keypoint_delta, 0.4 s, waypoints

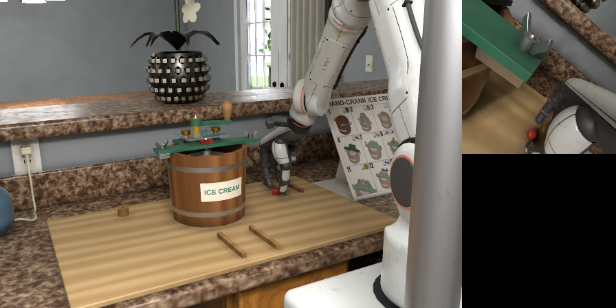R 115 389 1222, 0 100 1, -45 -1 89, 23, tips 21 35 177, 22 97 178, 9 62 106, -14 57 94, -30 55 85. Base. Camera 430, -1 24 97, 100 3 0

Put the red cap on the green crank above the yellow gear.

R499511499503500497499500505t500500500i500500500m500500500r500500499l500500499 B500500500
